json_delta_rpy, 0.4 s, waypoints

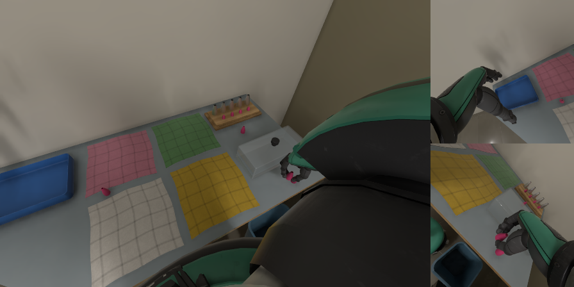R 164 -433 71, 0 0 -100, 99 15 0, 13, tips 15 31 124, 24 59 126, 6 61 125, -10 42 57, -22 41 52. L 545 241 376, 0 0 -100, -100 0 0, 96, tips 15 12 123, 21 -106 124, 4 -106 125, -13 -107 122, -28 -104 102. Base. Head -36 49. Camera 76 -46 592, 52 -38 -77, -58 -81 2

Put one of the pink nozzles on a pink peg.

{"right": {"position": {"x": 19.9, "y": 1.6, "z": 45.1}, "rotation": {"roll": 0.0, "pitch": 0.0, "yaw": -3.3}, "grip": 0.00, "thumb": {"thumb_x": 1.0, "thumb_y": 9.0, "thumb_z": -2.0}, "index": {"index_x": -1.0, "index_y": -6.0, "index_z": -2.0}, "middle": {"middle_x": -0.3, "middle_y": -3.6, "middle_z": -1.2}, "ring": {"ring_x": -0.1, "ring_y": -0.1, "ring_z": -0.1}, "little": {"little_x": 0.0, "little_y": 1.0, "little_z": -1.0}}, "left": {"position": {"x": 0.2, "y": 0.0, "z": -0.1}}, "base": {"forward": 0.1, "left": -0.1, "turn_left": 0.0}}
